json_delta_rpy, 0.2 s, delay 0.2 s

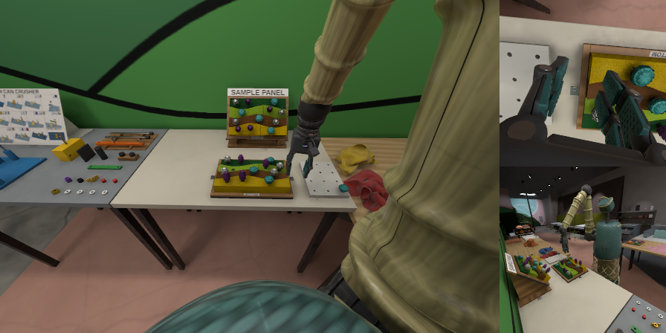R 441 -404 134, 0 1 -100, 66 75 1, 47. Base. Head -28 41. Camera 125 -41 535, 67 -35 -66, -47 -88 0

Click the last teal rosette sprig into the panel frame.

{"arm": {"position": {"x": -28.2, "y": -49.5, "z": -5.2}}}
